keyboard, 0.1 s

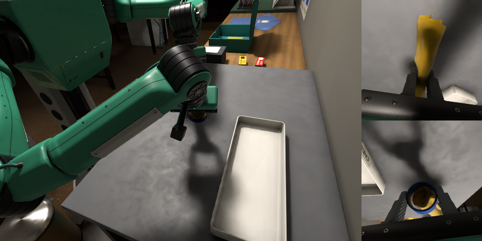R 13 328 409, 10 85 52, -99 2 17, 54. L 5 334 567, 5 95 -30, 100 -4 4, 18. Camera 417, -6 65 76, 100 10 0

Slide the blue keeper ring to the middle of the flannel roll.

R> f1 w4 i1 q2 x10 L> x8
